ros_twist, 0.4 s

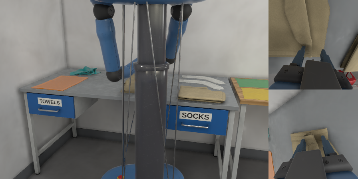R 721 -174 818, 52 24 -82, -30 -85 -44, 55. L 313 -119 815, -4 -19 -98, -42 -89 19, 55. Base. Camera -1302 287 1319, 94 -16 -30, -17 -99 0

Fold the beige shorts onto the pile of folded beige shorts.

right_twist: {linear: {x: -0.003, y: -0.007, z: 0.000}, angular: {x: 0.00, y: 0.00, z: 0.00}}
right_gripper: {position: 0.055}
left_twist: {linear: {x: -0.002, y: -0.006, z: -0.001}, angular: {x: -0.02, y: 0.03, z: 0.00}}
left_gripper: {position: 0.055}
cmd_vel: {linear: {x: 0.000, y: 0.000}, angular: {z: 0.000}}
